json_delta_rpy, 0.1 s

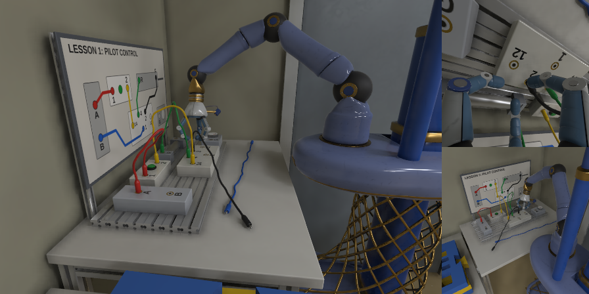R 592 -61 91, 1 23 -97, 6 97 23, 42, tips 0 -28 133, 26 15 132, -26 15 132. Base. Camera 375 848 378, 12 -94 -32, -99 -12 -1

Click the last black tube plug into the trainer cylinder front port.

{"arm": {"position": {"x": -5.8, "y": -1.1, "z": 2.3}, "rotation": {"roll": -1.4, "pitch": 0.1, "yaw": -4.8}}}
